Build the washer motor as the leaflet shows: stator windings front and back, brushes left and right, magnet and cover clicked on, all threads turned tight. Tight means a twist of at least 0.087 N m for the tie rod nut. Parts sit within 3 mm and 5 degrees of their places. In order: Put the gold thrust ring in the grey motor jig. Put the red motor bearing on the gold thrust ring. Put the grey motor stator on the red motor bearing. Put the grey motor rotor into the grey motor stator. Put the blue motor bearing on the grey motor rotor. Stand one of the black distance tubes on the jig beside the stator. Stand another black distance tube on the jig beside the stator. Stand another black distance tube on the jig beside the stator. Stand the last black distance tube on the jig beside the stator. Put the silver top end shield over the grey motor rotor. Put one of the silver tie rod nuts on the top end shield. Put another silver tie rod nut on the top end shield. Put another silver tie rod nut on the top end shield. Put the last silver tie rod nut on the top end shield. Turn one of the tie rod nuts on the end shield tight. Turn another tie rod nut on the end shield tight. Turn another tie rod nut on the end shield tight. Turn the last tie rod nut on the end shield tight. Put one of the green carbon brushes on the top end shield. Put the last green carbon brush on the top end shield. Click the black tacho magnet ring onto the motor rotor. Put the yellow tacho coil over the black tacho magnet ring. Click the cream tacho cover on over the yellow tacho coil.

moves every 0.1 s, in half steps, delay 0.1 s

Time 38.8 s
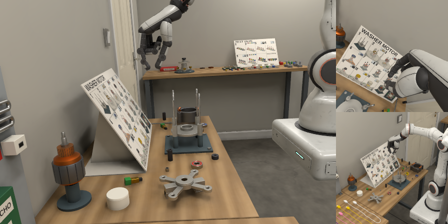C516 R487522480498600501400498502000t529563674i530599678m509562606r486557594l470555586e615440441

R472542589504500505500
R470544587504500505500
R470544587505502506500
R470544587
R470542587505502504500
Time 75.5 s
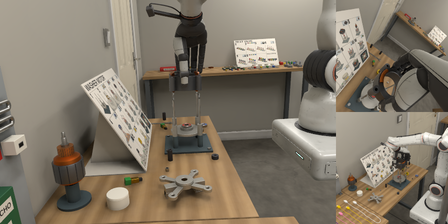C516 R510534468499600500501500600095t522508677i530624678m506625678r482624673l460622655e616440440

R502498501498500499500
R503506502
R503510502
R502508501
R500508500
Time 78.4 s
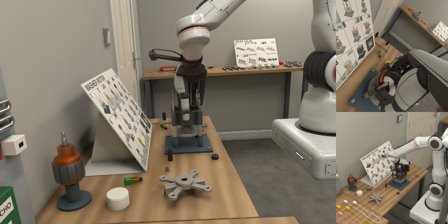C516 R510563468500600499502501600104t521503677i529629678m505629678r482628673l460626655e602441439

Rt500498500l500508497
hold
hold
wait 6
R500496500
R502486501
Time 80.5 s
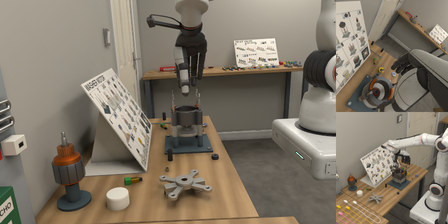C516 R510540468499600499501501600115t521498677i529635678m505634678r482635673l461636651e613440440

R502500501
hold
hold
R502500501
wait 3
Rm500501500
Rt500497500i501504500m501503500r500490499l500498501
Rt500492500i503509500m502507500r500453487l502474505
Rt500489499i503510500m503511500r502427455l508433491
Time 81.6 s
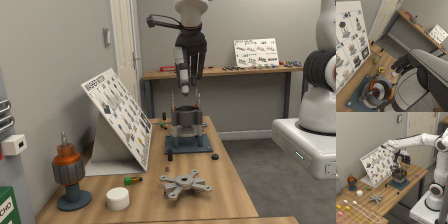C516 R510541468500600499501501600120t521496677i530638678m506636678r482627672l461634652e613440440

Rt500490499i503504501m503511500r503440431l510423453
Ri502504499r502475442l505453432
Rr501496469l501489452
Rm500501500l500502481
Rr501500497
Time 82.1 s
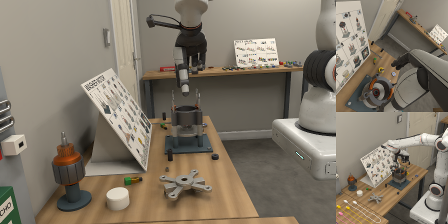C516 R510541468500600499501501600136t521484675i534648677m509648678r485558597l469555591e613440440

Rr501500498l501500497
Rr500500498l501500497
R496494495t500509502i500493501m500496500l500501496
R483484483503494500500t500514502i500487501m500490500
R469476465503486500500t500515501i500486501m500489500
R456476448503482500500t500510500i500489500m500488500
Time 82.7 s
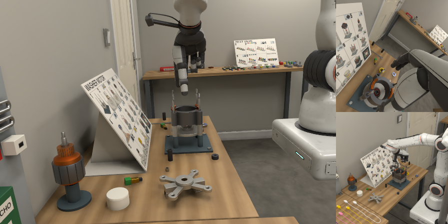C516 R509539466500600500500500600128t521493677i534640678m509644678r486557594l469555585e612440440

R447482434502480501500t500509500i500489500m500488500
R442490427500478500500t500510500i500490500m500488500
R445496427500478500500t500510500i500489500m500488500
R446500428499478502500t500509500i500489500m500488500
R445500427499478502500t500509500i500489500m500488500
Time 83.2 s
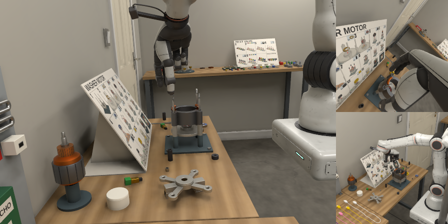C516 R495535449501600502481498598091t521510677i534622678m509624678r486557594l469555585e603441437

R444500428499478502500t500508500i500488500m500488500
R445500427499476502500t500508500i500495500m500488500
R446500428499478502500t500509500i500494500m500495500
R445500427498478503500t500499500i500497500
R444500428498478503500t501509499i499491499m500494499r500500498l501500498
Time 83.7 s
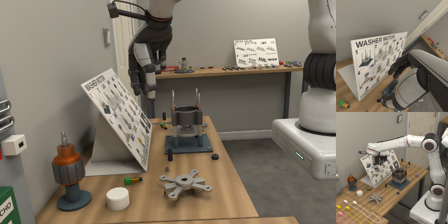C516 R479536428500600503461497592062t521523677i534607678m509606678r486557594l469555585e592444431

R444500428499478502500t500503500i500499500m500497500r500500501l501500500
R445500430499478502500t500505500r500500501
R444500428499478502500
R441500432496478502500m500501500
R436504435496476502500
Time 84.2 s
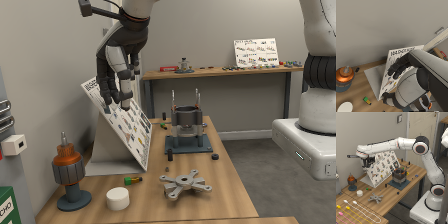C516 R464536408500600503443497582054t522529677i534604678m509604678r486557594l470555585e580449423

R432510447496478502500
R425514454497478500500
R420518463496478499500
R427522474494480501500
R445522484496486502500
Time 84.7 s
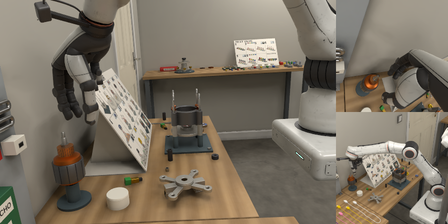C516 R445540392501600502427500568054t522529677i534604678m509604678r486557594l470555585e565460415

R466516492498492503500
R486506499498496503500
R498498503
hold
hold
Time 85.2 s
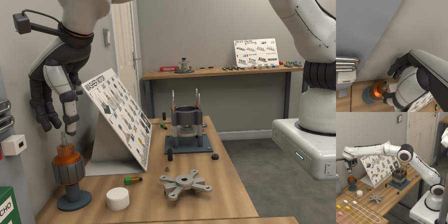C516 R436544389501600500422501563054t522529677i534604678m509604678r486557594l470555585e559466414

R503514502499500502500
R504530501498500503500
R504540501
R504538501
R503536500
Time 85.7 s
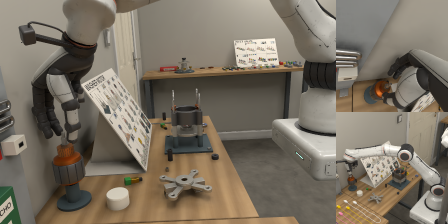C516 R436550389500600499422500563054t522529677i534604678m509604678r486557594l470555585e559466414

R502530501
R503522502
R502512504
R502504501
hold
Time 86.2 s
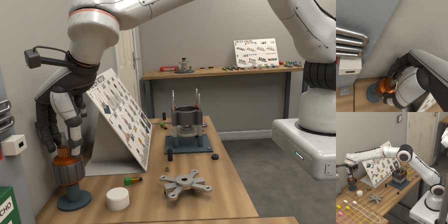C516 R436557389500600499422500563054t522529677i534604678m509604678r486557594l470555585e558467413

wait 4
R502496504
hold
hold
hold
Rt500506500i500494500m500495500
hold
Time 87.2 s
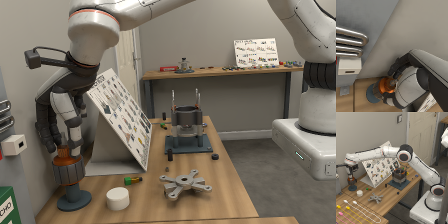C516 R436557389500600499422500563054t522529677i534604678m509604678r486557594l470555585e558467413

Rt500506500i500494500m500495500
Rt500505500i500494500m500495500
Rt500505500i500494500m500495500
Rt500505500i500493500m500495500
Rt499505500i500493500m500495500
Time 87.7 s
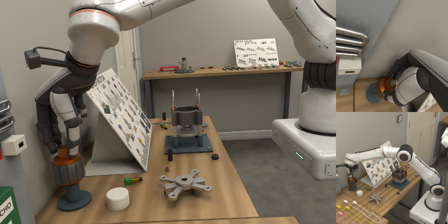C516 R436557389500600499422500563036t522538677i534594678m509596678r486557594l470555585e558467413

Rt499501500i500493500m500495500
Ri500498500m500495500
Rt500509498i499495499m500497499r500500499
Rt502523493i498489496m499492496r500501496l500501497
Rt503534489i497483494m499486494r500500496l501500496
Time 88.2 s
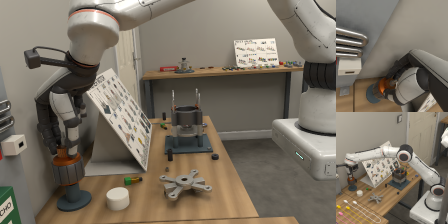C516 R436557389499600499422500563028t522540677i534589679m509591678r486557593l470555585e558467413

Rt504536487i497481493m499484493r500500496l501501496
R502496501r500500496l501501496
Rr500500496
Rr500501496l500501497
Rr500501496l500501497
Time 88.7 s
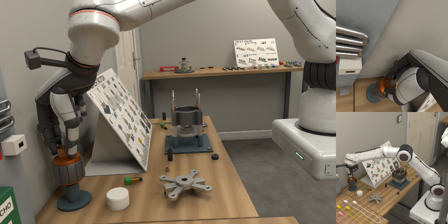C516 R436558389499600499422500563026t521542677i534588678m508590678r486557586l470557578e558467413

R502488501
R502476501r500501496l500501497
R500462503
R500448503r499501497l500501497
R502450501
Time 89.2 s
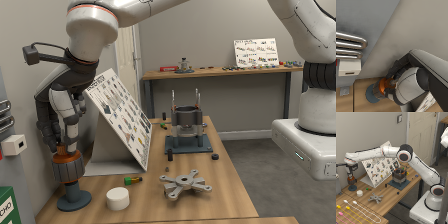C516 R436555389500600499422500563026t521542677i535588678m508590678r486559581l469559574e559467414

R503462502m500484493r499502499
R503480502500498500500
hold
hold
R502474501
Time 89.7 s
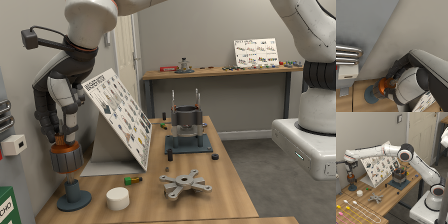C516 R436550389500600499422500562026t521542677i535588678m509591678r485560580l469559572e560465414

R502460501
R503448502
R506448505501502498500
R516450512501504498500
R529454521502506501500
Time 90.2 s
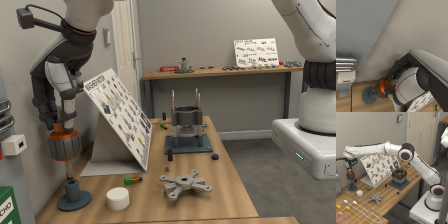C516 R437541389500600500422500563026t522542677i535588678m509591678r485560580l469559572e561464415

R543456532502510501500
R549458539501512498500
R553462542501514498500
R554468545501514498500
R554468548501514498500
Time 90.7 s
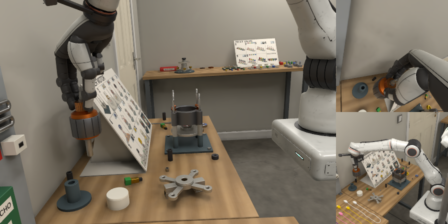C516 R448533398499600500429499571026t521542677i535588678m509591678r485560580l469559572e570456419

R555470550501516498500
R554472552501516498500
R554474552502514497500
R555476553502514497500
R554476552501514498500
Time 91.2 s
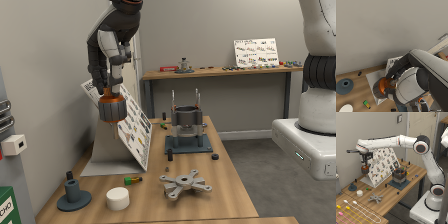C516 R463528412500600501439499580026t521542677i535588678m509591678r485560580l469559572e582448426

R554476552500516497500
R552476554500516497500
R552478554501514498500
R554478552501514498500
R554478552502516497500
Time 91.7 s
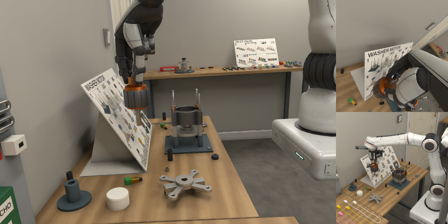C516 R476524425500600500451500587026t522542677i535588678m509591678r485560580l469559572e594443432

R554476552502516497500
R552478551500514497500i496480493r500501499
R554478552500514497500
R554478552501516498500
R552478554501516498500
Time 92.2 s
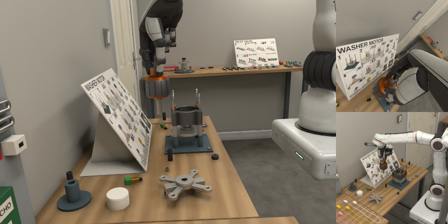C516 R491520439501600499464501593026t521542677i535588678m509591678r486561579l469559572e605440437

R551480552501514498500
R551482555502514497500
R550484557501516498500
R546488559501516498500
R540492557503514500500
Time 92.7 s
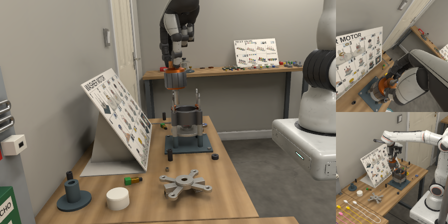C516 R504518454501600499477501597026t521542677i535588678m509591678r486561579l469559572e617440440

R533496557504514501500
R524502548503512500500
R519506539502508501500
R513506527502506501500
R510502517503504500500
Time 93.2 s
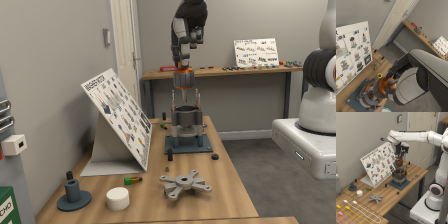C516 R511520467500600500487500599026t521542677i535588678m509591678r486561579l469559572e623440441

R506496509
hold
hold
Rt505535488m499483493
hold
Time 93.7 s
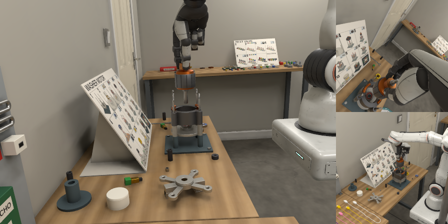C516 R511521468500600501489499599026t521542677i535588678m509591678r486561579l469559572e623440440

hold
R501492498
hold
hold
hold
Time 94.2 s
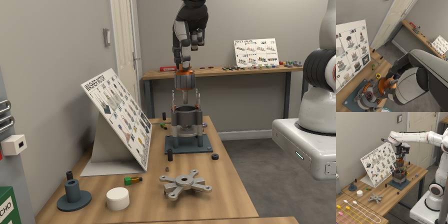C516 R511522468500600501489499599026t522542677i535588678m509590678r486561579l469559572e623440440

R502508501
R500528500500502500500
R500544500
R500544500
R503534500
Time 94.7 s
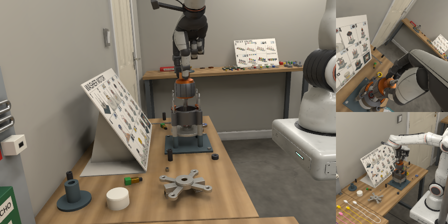C516 R511530468500600501489499599026t522542677i535588678m509590678r486561579l469559572e620440440

R503520500
R503514500
R502512501
R502510501
R502510501
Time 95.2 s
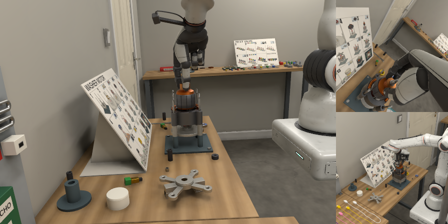C516 R511539468500600501490499599026t522542677i535588678m509590678r486561579l469559572e618440440

R503510500
R503514500
R504524501
R504538501
R506548499t503535488i496482494m500485494
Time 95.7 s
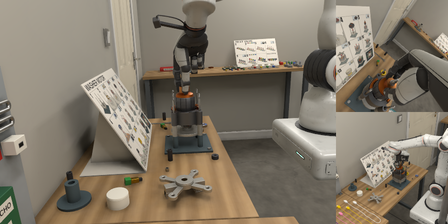C516 R510541468498600501489498599025t522542677i535587678m508590677r486561579l469559572e616440440

R506558499498500496500
R507564498
R508570499
R496494502500500500500
R496494502
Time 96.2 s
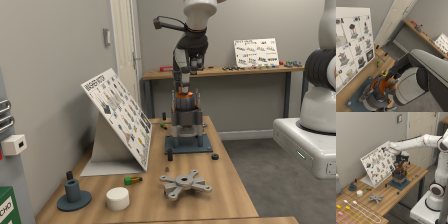C516 R510541468497600502489497599025t521541677i534587678m509590676r486561579l469559572e616439440

hold
hold
hold
R499484502
R500470500498500499500m499483493
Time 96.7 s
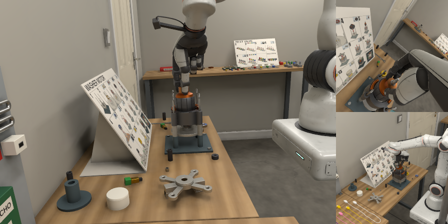C516 R510541468498600502489497599026t520542677i534587678m509591677r486561579l469559572e616440440

R500458500
R503456500
R504458501
R504460501498500499500
R504458501
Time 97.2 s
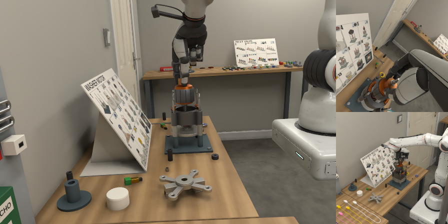C516 R510533468498600502489498599025t520542677i534587678m508591678r486561579l469559572e619440440

R503458500
R504460498
R504460498500500497500
R504460501
R504466501
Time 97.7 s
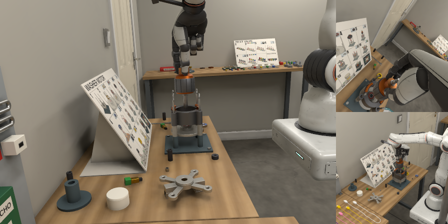C516 R510524468500600501489499599025t521542677i534587678m508591678r486561579l469559572e621440440

R504476501
hold
hold
hold
hold
hold
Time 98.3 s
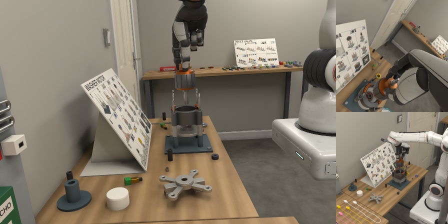C516 R511522468500600501489499599025t521542677i534587678m508591678r486561579l469559572e622440440

R502492501
hold
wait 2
R501496498t506535487m500482492
R500504497502500501500
R501522498
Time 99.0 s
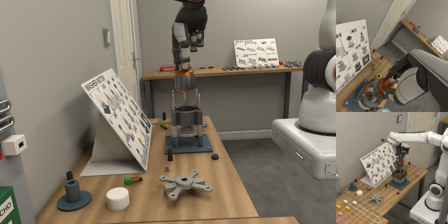C516 R510523468500600501489499599026t521542677i534587678m509590678r486561579l469559572e622440440

R503538500
R503540500
R502534501
R502522501t503536487m499484493
R503514500
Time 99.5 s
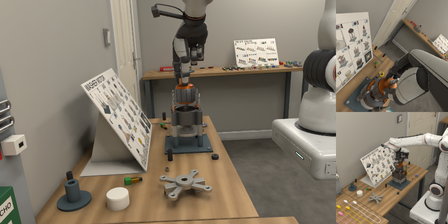C516 R510535468500600502489498599026t522542677i534587679m509590678r486561579l469559572e619440440

R503510500
R503510500
R502510501
R502510501
R503512500
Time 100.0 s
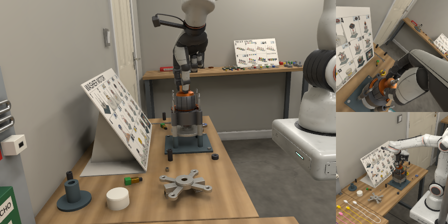C516 R510540468499600502489498599025t521542677i534587678m508590678r486561579l469559572e617440440

R503514500
R503526500
R503540500
R506550499500500497500
R508560499
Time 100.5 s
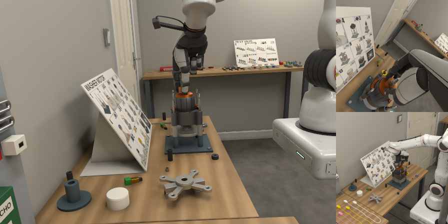C516 R509541468498600502489498599025t520542676i534587678m508591676r486561579l469559572e616439440

R510566500
R496494502500500500500
hold
hold
hold
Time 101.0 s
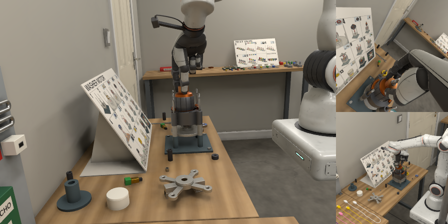C516 R509541468498600501489499599025t519542676i534586678m508591677r486561579l469559572e616440440

hold
R498496499
R500486500
R500474500
R502464501501500498500
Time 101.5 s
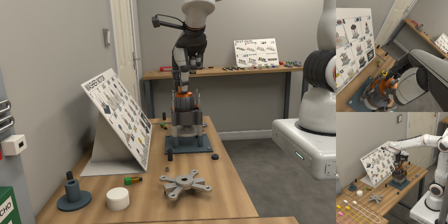C516 R509540467498600501489498599025t520542676i534587678m508591677r486561579l469559572e617440440

R503458500
R503458500
R504458501
R504458501
R503458502
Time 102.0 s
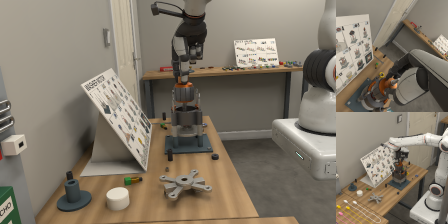C516 R509532467498600502489498599025t520542676i534587678m508591677r486561579l469559572e619440440

R504460501500500497500
R504460501
R503462500
R503466500
R503476500
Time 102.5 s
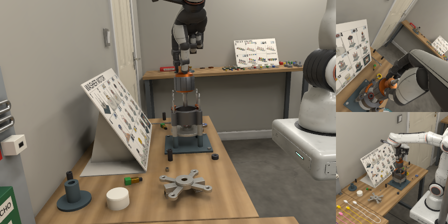C516 R510523467499600502489498599025t520542676i534587678m508591677r486561579l469559572e621440440

hold
R502492501
hold
R502492501
R504498501503502500500t504535488
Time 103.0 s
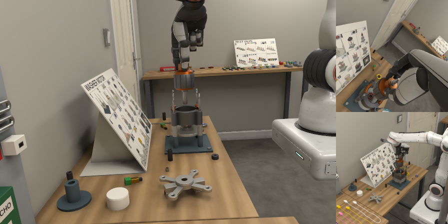C516 R510522468499600502488498599025t520542676i534587678m508591677r486561579l469559572e622440440

R504506501504502501500
R504524501
R502536501
R502540501
R502534501
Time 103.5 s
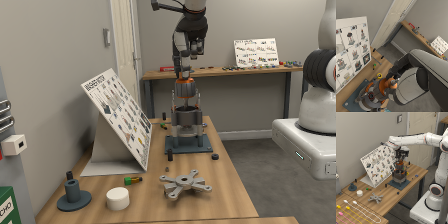C516 R510530468499600504489496599025t520542677i534587678m508591677r486561579l469559572e620440440

R503526500
R503514500
R503510500
R502508501m500482492
R502510501
